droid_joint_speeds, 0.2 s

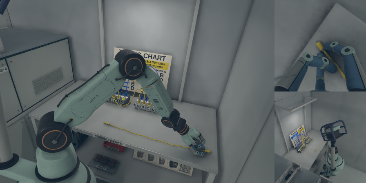R joints 53 42 104 -124 24 -26, 287 -595 20, 7 -77 -64, -6 64 -77, 28, tips 0 28 103, 17 10 146, -16 9 147. Torso joints 252. Base. Camera -447 -423 712, 84 22 -49, 28 -96 4

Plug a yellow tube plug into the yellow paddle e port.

[0.00, 0.02, 0.00, -0.04, 0.01, 0.04, 0.80, 0.000, 0.000, 0.000, 0.000, 0.000, 0.000, 0.000, 0.000, 0.000, 0.000, 0.000, 0.000, 0.00]
